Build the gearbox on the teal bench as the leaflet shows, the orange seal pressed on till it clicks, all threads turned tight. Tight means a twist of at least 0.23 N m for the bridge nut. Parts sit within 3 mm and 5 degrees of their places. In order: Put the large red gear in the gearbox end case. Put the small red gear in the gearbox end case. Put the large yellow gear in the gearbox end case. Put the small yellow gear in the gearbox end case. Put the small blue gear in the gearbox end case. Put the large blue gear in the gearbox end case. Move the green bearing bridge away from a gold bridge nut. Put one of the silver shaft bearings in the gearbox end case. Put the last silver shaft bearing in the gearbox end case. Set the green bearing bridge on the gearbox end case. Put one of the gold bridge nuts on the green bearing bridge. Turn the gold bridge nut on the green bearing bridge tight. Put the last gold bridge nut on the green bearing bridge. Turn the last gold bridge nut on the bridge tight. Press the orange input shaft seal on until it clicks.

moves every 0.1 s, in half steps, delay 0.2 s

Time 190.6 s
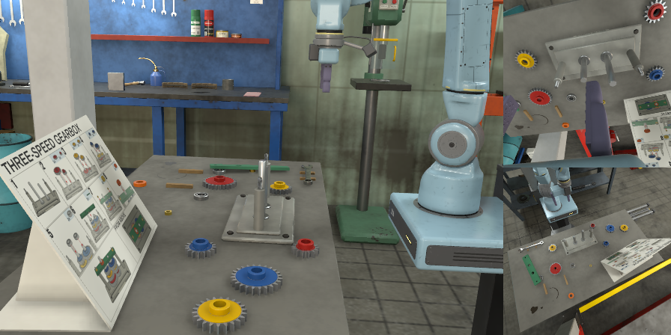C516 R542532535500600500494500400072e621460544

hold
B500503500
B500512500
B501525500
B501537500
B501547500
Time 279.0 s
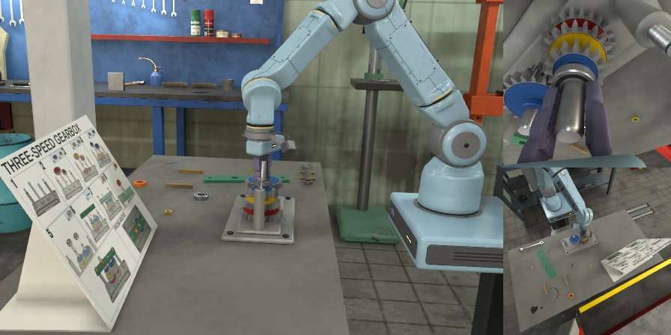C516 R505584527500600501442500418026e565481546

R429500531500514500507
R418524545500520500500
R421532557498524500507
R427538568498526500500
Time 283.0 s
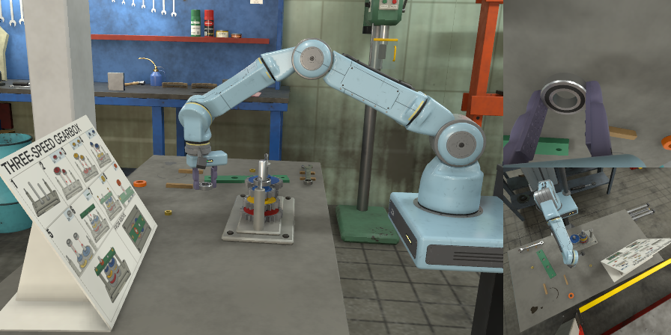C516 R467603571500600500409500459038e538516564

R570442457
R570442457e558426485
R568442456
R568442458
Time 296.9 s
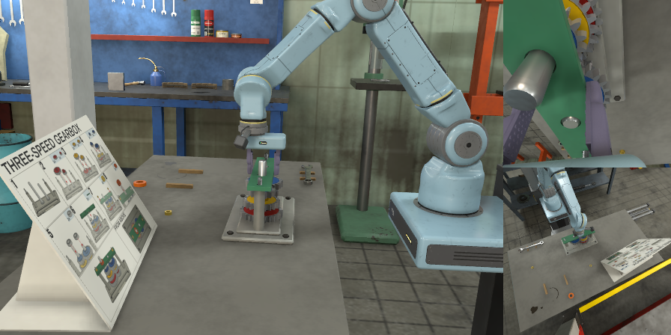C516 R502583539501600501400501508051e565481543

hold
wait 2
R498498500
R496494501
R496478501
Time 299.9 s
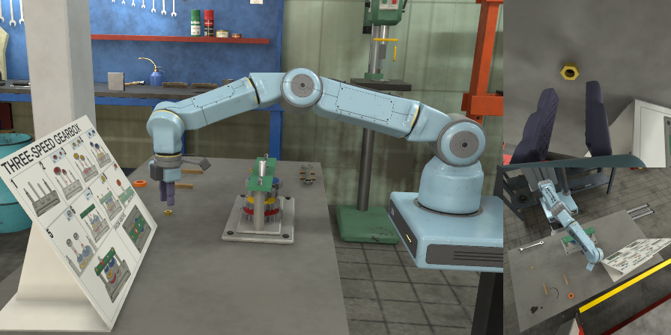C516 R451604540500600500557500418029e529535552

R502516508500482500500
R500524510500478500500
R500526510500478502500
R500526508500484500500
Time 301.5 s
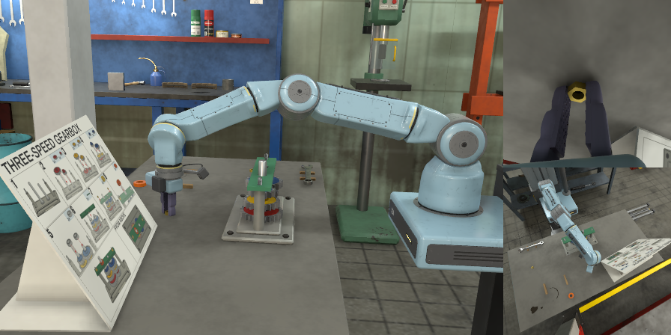C516 R451612542500600500572500430016e528539554

R505474497500496500500
R516450490500488500500
R538436479500466500500
R559442470500444500500
R572444463498426500500e541408528
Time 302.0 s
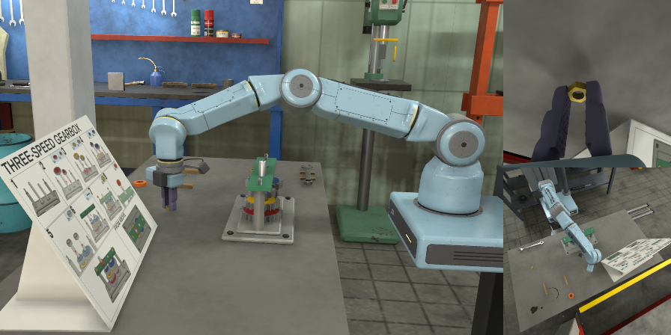C516 R452609542500600500573500432016e530533554

R579444458498412498500e543416527
R582446457500406498500e546422520
R582448457500404500500e545430516
R580448455500402500500e545438516
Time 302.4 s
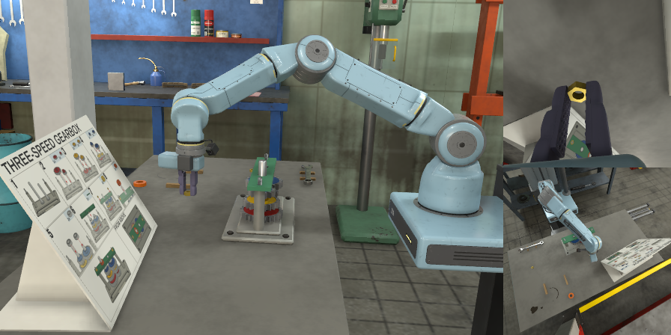C516 R467595534500600500598500480016e538514559

R579444458500404500500
R579444458500408498500
R579446458500416498500
R573452461500430498500
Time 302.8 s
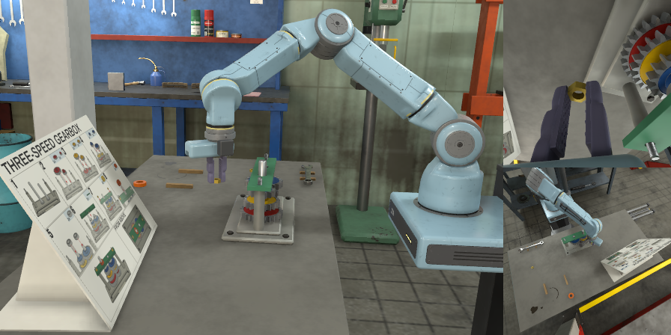C516 R484583524499600500586500551016e548499562

R569460462498446498500
R556474469498468498500
R542488476
R522498487
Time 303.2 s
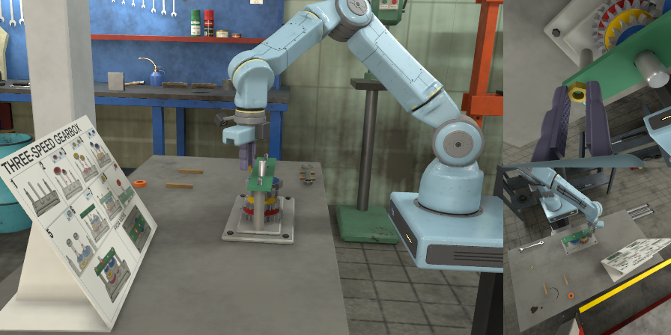C516 R499573516500600500551500586016e558489563

R507500496
hold
hold
R496516499
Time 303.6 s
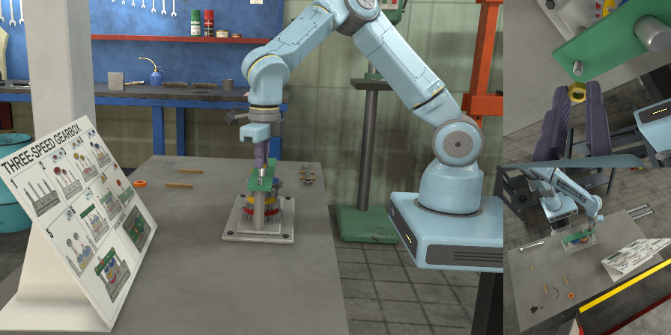C516 R507571512500600500543500590016e561486562

R496530499
R498530498502500500500
R500520500
R500514500
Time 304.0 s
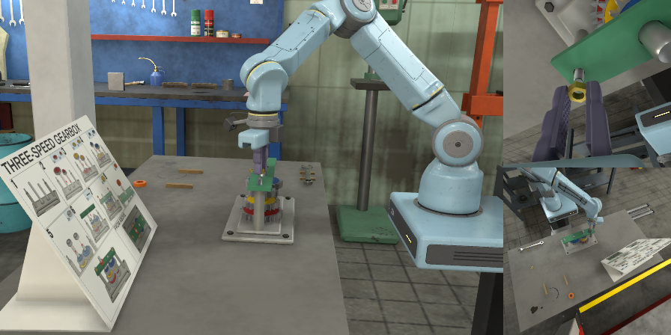C516 R506575512500600500543500590016e559488562

R498512500
R500506500
hold
hold
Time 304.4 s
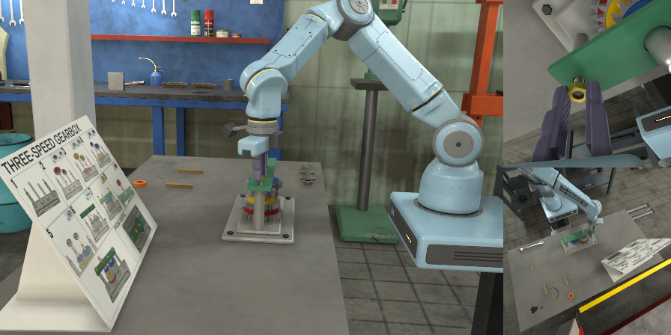C516 R506578512500600500543500590016e557489562

hold
R500504500
R500506500
R500508500
R500508500500506500500
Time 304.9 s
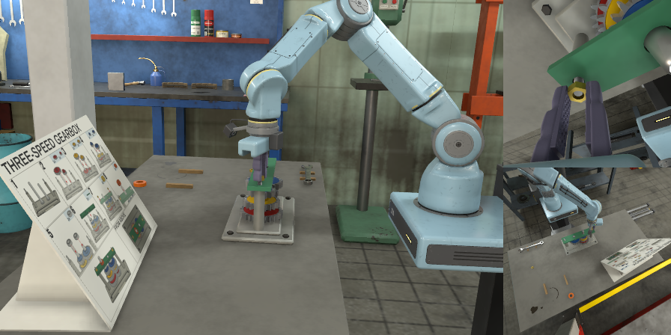C516 R506578512500600500543500590016e557489562

R502504500500542500500
R503504497500582500500e507492484
R505504495500602500500
R503506493500606500500
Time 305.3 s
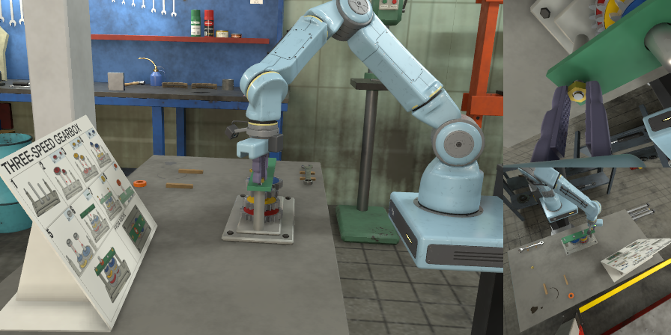C516 R506579512500600500548500588016e557489561

R503506493502608500500
R501506494502610500500
R499506494502610500500
R497506495502612500500
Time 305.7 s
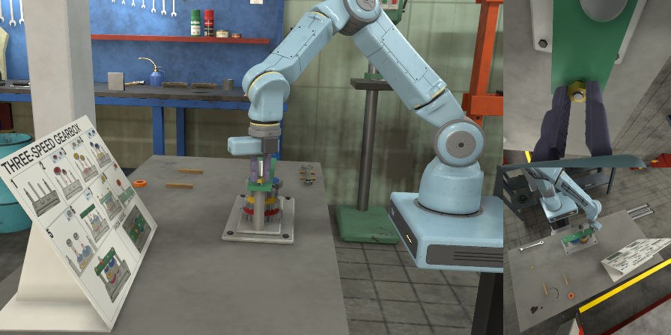C516 R507579510500600500598500522016e560486555

R495506495502614500500e505494470
R495506495502614500500
R493506495500616500500
R493506497500614498500
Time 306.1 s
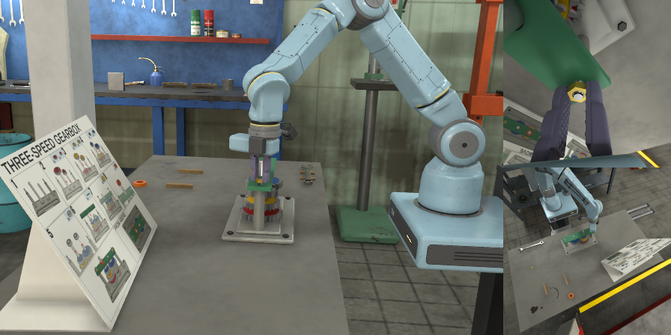C516 R507579509500600500583500444016e562483548

R492506500502614498500
R492506502502618498500
R493506504500620500500
R493506504500620500500
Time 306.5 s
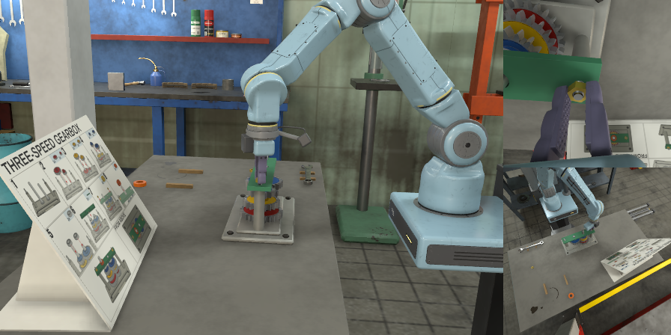C516 R506579508500600500523500403016e564482541

R493506506502620498500
R495506507502618498500e504502472
R496506509500620500500
R498506509500618500500
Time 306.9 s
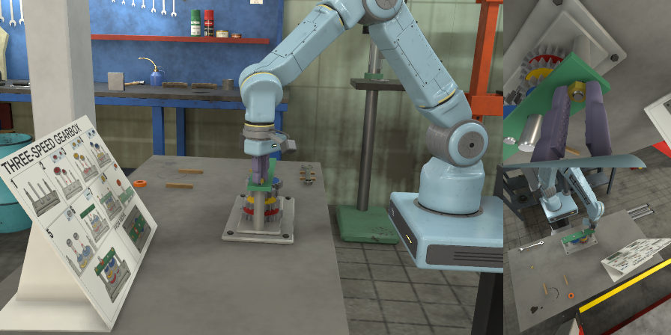C516 R504579508500600500431500428016e566482533

R500506510500618500500
R502506510500622500500
R504506509502620498500
R506506507502620498500
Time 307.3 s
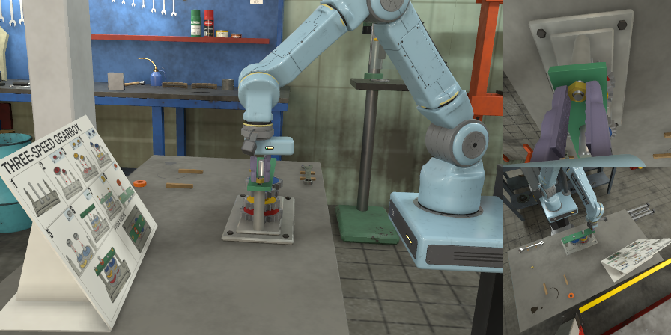C516 R503579510500600500400500508016e568481527

R505506505500612500511
R505506503500572500500
hold
hold
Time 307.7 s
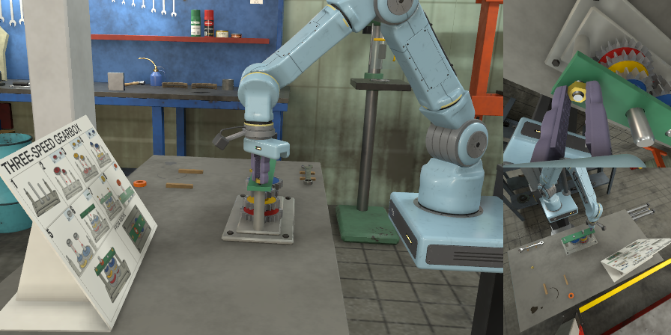C516 R504579511500600500434500575016e570482519

R500500498500492500500e496498509
R494500499500452500500
R488500501500406500500
R487500497500386500500
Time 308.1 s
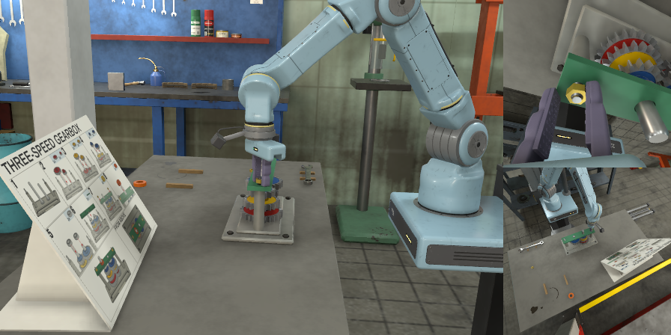C516 R504580512500600500449500586027e570482519

R492500492500382500500
R497500486500382500500
R499500486500384500500
R503500487500382498500
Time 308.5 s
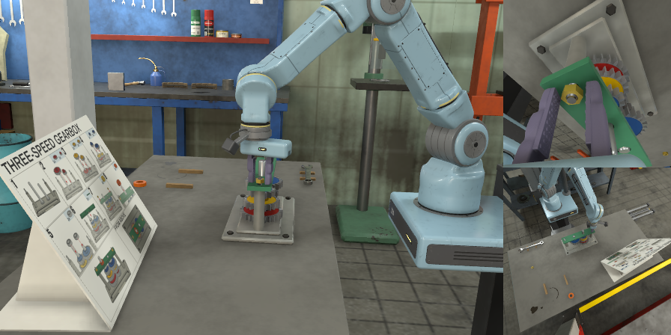C516 R502580511500600500403500525027e567482525

R506500488500382498500
R508498490498382500500
R512498491498382500500e492500537
R513500495500382500500
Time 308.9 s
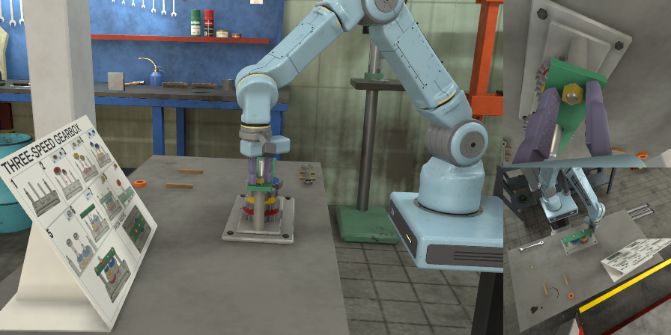C516 R502580508500600500419500441027e565483531

R512500497500382500500
R514500499500384500500
R515500503500382500500
R512500506500384500500
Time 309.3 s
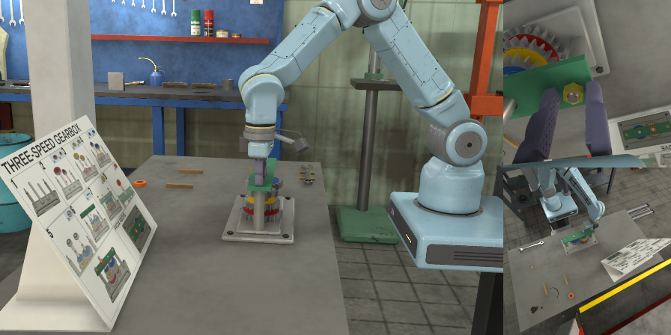C516 R505580507500600500495500400027e563482539

R510500508498388500500
R509500510498390500500
R507500511500388500500e491510541
R503500512500388500500
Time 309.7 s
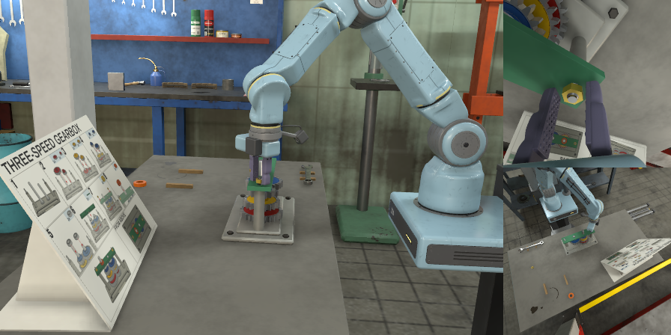C516 R508580508500600500573500432027e563483546

R501500514500392500500
R499498513500394500500
R496500511500396500500
R492500510498398500500
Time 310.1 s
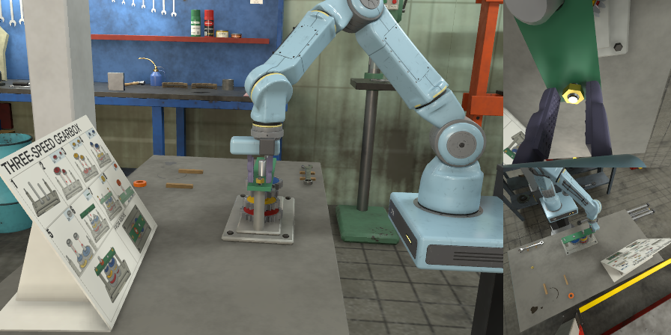C516 R508580510500600500600500508027e561485554

R491500506498398498500e480524539
R491500504500404498500e477528536
R493500504500442500500e486516522
R498500500500478500500
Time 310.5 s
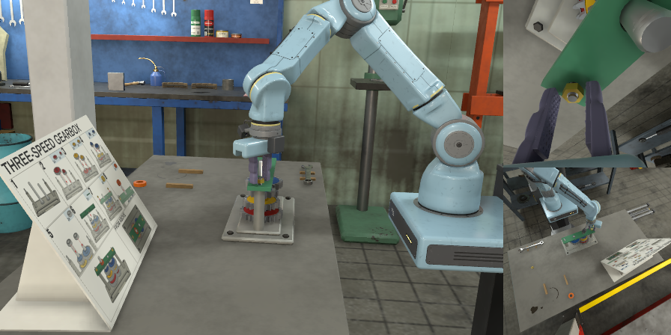C516 R507580512500600500565500576027e558489562

hold
hold
R501500496500502500481
R500500492500508500500
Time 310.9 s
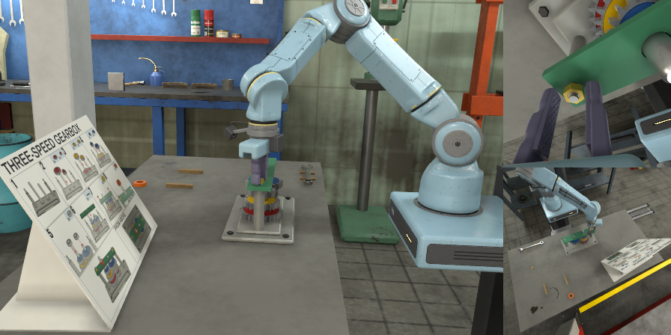C516 R506580513500600500542500591027e556491564

R500500492500544500500e513482468
R503500493500586500500
R503500493500604502500
R503500493500608500500
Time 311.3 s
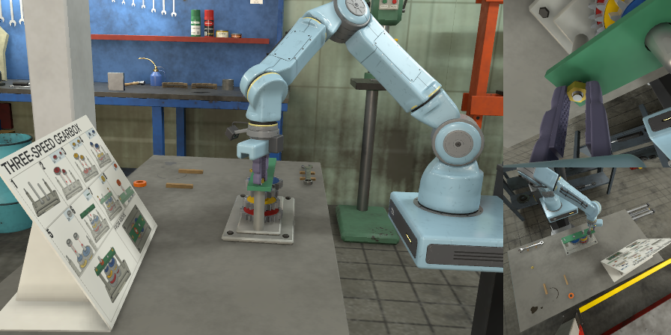C516 R506580511501600500555500584017e557489561

R501500494502608500500
R501500494502608500500
R498500492502608500500
R498500492502610500500
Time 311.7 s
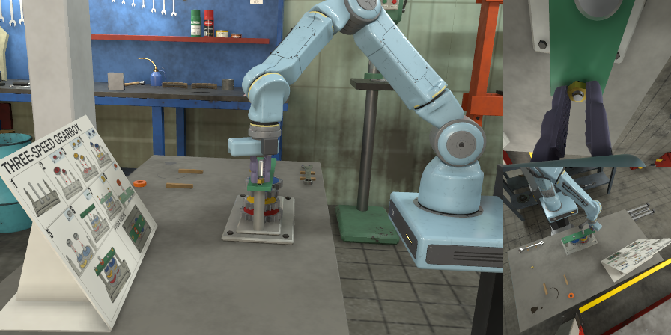C516 R507580510500600500598500519016e560485554

R497500495502612500500
R495500495502612500500
R495500497502612500500e506496472
R495500497502614500500
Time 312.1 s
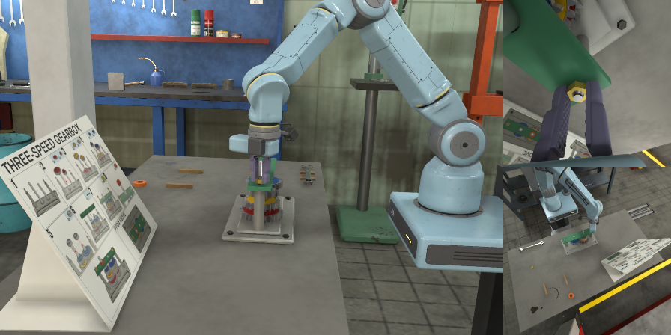C516 R507580508500600500581500441016e563483546

R494500499500612500500
R494500499500614500500
R494500501502616498500
R495500503502618498500
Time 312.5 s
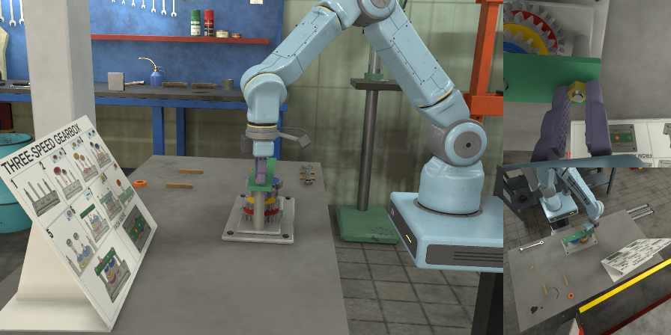C516 R505580508499600500509500400016e564482539

R497500505500618500500
R497500505500618500500
R499500506500618498500
R499500506500620498500
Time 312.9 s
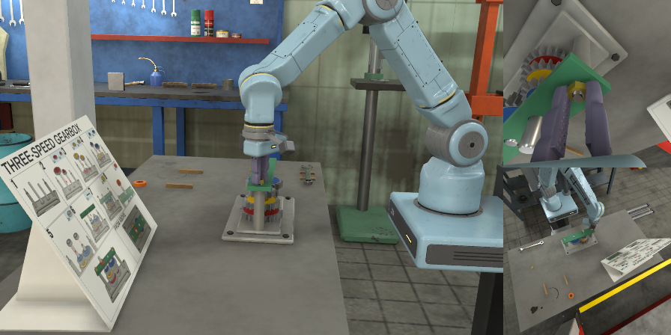C516 R504580508499600500429500430016e566481532

R501500506500620498500
R503500505500618498500e508500473
R505500505500618498500
R505500503500616500500
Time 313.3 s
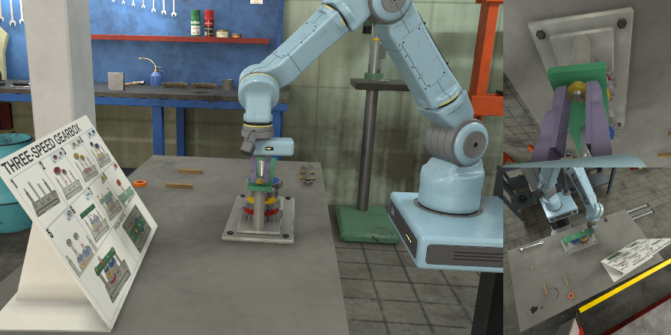C516 R503580510500600500401500511016e568482525

R505500503500606500511
R504500499500564498500
hold
R502500498500502500500
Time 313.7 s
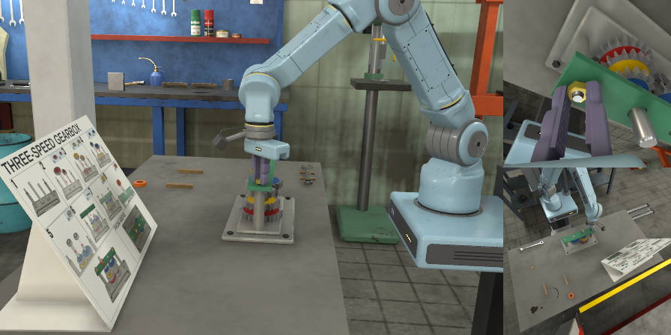C516 R504580512499600500444500583016e571482518

R500500498500488500500
R493500497500444500500
R487500499500400500500
R489500496498382500500
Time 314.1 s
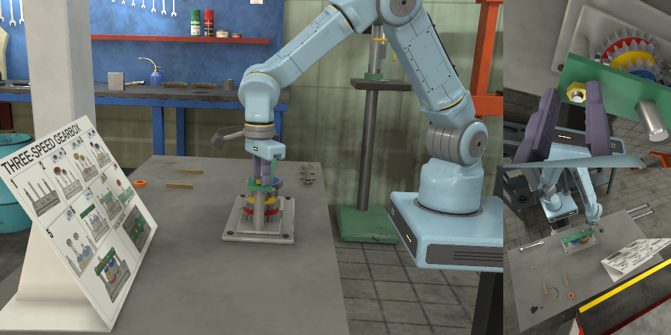C516 R504580512500600500452500587027e571482517

R492500492498380500500
R497500486500382500500
R501500485500382500500e487502534
R503500487500380500500e488502538
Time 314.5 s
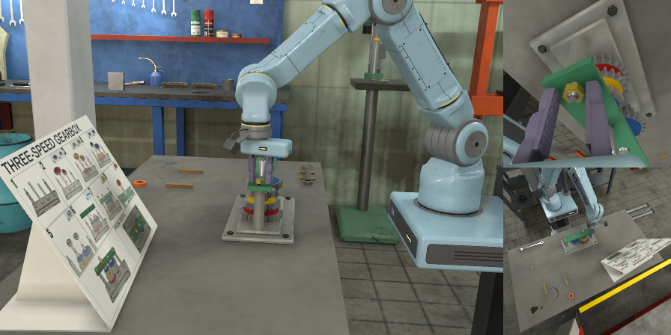C516 R502580510500600500403500523027e568482524

R506500490500384500500
R508500490500384500500
R510500491500384500500
R513500495500384500500
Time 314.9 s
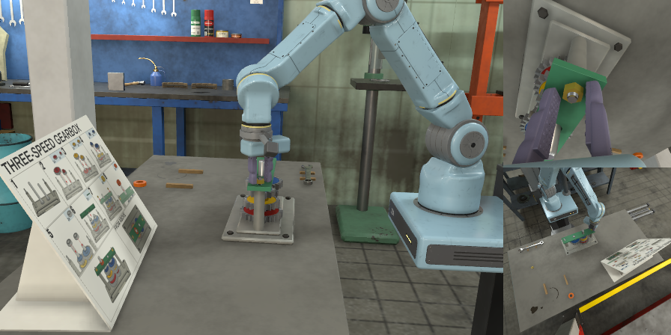C516 R503580508500600500421500439027e565482531

R514500497500380500500
R512500499500382500500
R513500503500384500500
R513500505500384500500
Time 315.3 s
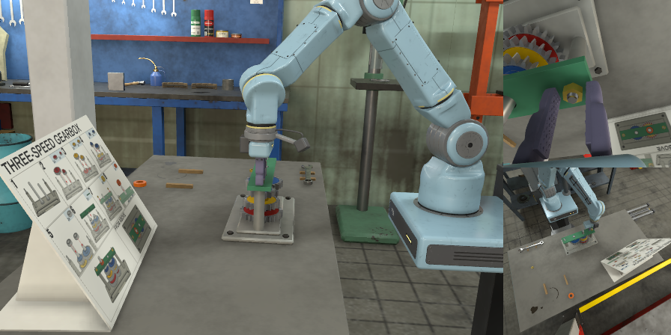C516 R505580506500600500498500400027e564482538

R512500508500386500500
R509500510500388500500e489506543
R505500513498388498500e488508546
R503500514498390498500e490510539
